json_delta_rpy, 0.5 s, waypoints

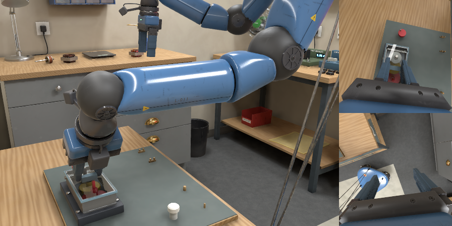R 619 -195 240, 8 2 -100, 56 -83 3, 94. L 566 401 82, 38 -40 -83, -73 -68 0, 31. Base. Camera 267 942 400, 22 -92 -31, -97 -23 -1

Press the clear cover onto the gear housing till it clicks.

{"right": {"position": {"x": -0.1, "y": -0.7, "z": -0.4}}, "left": {"position": {"x": 0.3, "y": -0.4, "z": 2.1}, "rotation": {"roll": -0.1, "pitch": 0.1, "yaw": 0.0}, "grip": 0.46}}
